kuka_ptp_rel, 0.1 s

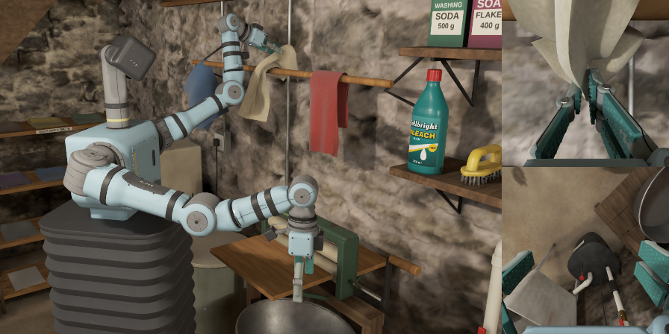R joints 68 0 46 0 -114 0, 552 -212 1097, 0 0 -100, 0 100 0, 120. L joints 113 40 72 -13 -112 -16, 366 616 1590, 64 65 -41, -71 70 0, 8. Torso joints 471. Camera 638 -1181 1662, -20 94 -28, 98 20 0

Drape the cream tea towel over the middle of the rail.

R: PTP_REL {A1 0.02, A2 0.00, A3 -0.05, A4 0.00, A5 0.03, A6 0.00}
L: PTP_REL {A1 0.10, A2 -0.08, A3 -0.17, A4 -0.11, A5 0.10, A6 -0.02}
L: GRIP(42.6)
